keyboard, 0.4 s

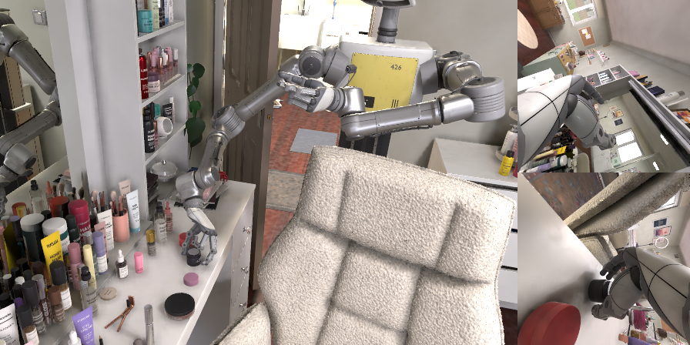R -149 896 1151, -31 81 -50, 85 0 -53, 63, tips 12 11 134, 26 90 135, 7 90 136, -11 43 71. L 79 297 1096, -94 -34 6, 8 -6 99, 46, tips 12 -8 133, 16 -94 136, 7 -47 80, -11 -44 71. Camera 921, 3 45 89, 100 -6 0

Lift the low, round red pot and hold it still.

R> d4 r51 w9 e1
